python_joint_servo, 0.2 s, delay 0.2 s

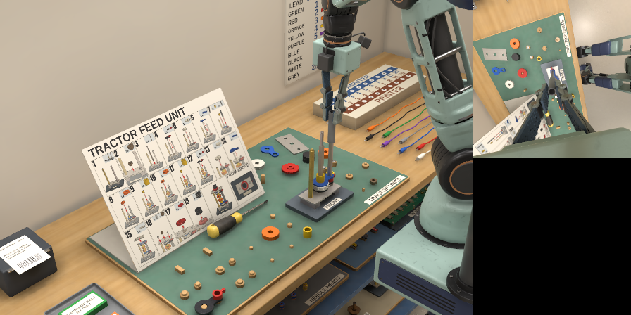R joints -39 17 -65 112 18 62 56, 420 -120 1052, 1 1 -100, -100 0 -1, 17. Torso joints 353. Base. Camera -379 981 1748, 62 -60 -52, -71 -70 -4
arm.servo_j([-0.676, 0.298, -1.139, 1.950, 0.320, 1.080, 0.974])
arm.gripper.move(0.017)
torso.move(0.353)
base.move(0.000, 0.000, 0.000)

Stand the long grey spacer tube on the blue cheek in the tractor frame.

arm.servo_j([-0.597, 0.392, -1.073, 2.031, 0.444, 0.956, 0.866])
arm.gripper.move(0.000)
